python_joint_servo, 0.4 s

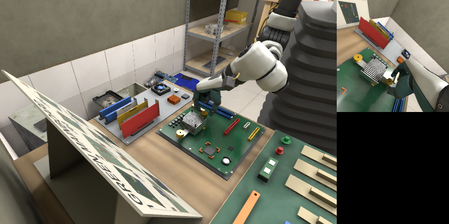R joints -1 8 98 -28 -105 99, 325 -383 39, 0 0 -100, -25 -97 0, 17, tips 15 24 125, 15 69 126, 7 44 73, -10 41 63, -21 39 57. Torso joints 440. Base. Camera 848 -298 441, -72 -29 -62, -38 92 1
arm.servo_j([-0.014, 0.142, 1.710, -0.497, -1.832, 1.722])
arm.gripper.move(0.017)
arm.move_thumb(0.015, 0.024, 0.125)
arm.move_index(0.015, 0.069, 0.126)
arm.move_middle(0.007, 0.044, 0.073)
arm.move_ring(-0.010, 0.041, 0.063)
arm.move_little(-0.021, 0.039, 0.057)
torso.move(0.440)
base.move(0.000, 0.000, 0.000)

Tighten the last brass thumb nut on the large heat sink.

arm.servo_j([-0.286, 0.295, 1.970, -0.290, -1.376, 1.133])
arm.move_middle(0.006, 0.044, 0.074)
arm.move_ring(-0.010, 0.041, 0.066)
arm.move_little(-0.021, 0.039, 0.059)
